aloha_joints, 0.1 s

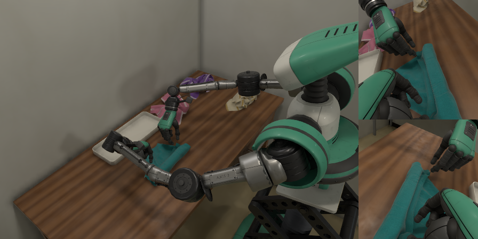R joints 84 1 -80 36 112 -75 -52, 557 63 837, -31 -1 -95, 8 100 -4, 12, tips 15 28 124, 15 65 125, 6 44 74, -10 40 66, -22 39 59. L joints 69 35 -46 53 94 -96 -65, 561 246 848, -27 -2 -96, -17 99 2, 10, tips 14 -29 124, 15 -65 125, 6 -43 74, -10 -41 66, -22 -39 59. Torso joints 221. Base. Camera -20 814 1708, 46 -63 -62, -83 -56 -4
[1.196, 0.608, -0.796, 0.919, 1.638, -1.668, -1.130, 0.11, 0.014, -0.029, 0.124, 0.015, -0.065, 0.125, 0.006, -0.043, 0.074, -0.010, -0.041, 0.066, -0.022, -0.039, 0.059, 1.466, 0.023, -1.401, 0.624, 1.957, -1.316, -0.914, 0.12, 0.015, 0.028, 0.124, 0.015, 0.065, 0.125, 0.006, 0.044, 0.074, -0.010, 0.040, 0.066, -0.022, 0.039, 0.059, 0.221, 0.000, 0.000, 0.000]

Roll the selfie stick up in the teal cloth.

[1.115, 0.689, -0.765, 1.116, 1.630, -1.556, -0.937, 0.11, 0.014, -0.029, 0.124, 0.015, -0.065, 0.125, 0.006, -0.043, 0.074, -0.010, -0.041, 0.066, -0.021, -0.039, 0.059, 1.469, 0.090, -1.401, 0.729, 1.950, -1.294, -0.873, 0.13, 0.015, 0.027, 0.124, 0.015, 0.065, 0.125, 0.006, 0.044, 0.074, -0.010, 0.040, 0.066, -0.021, 0.039, 0.059, 0.221, 0.000, 0.000, 0.000]
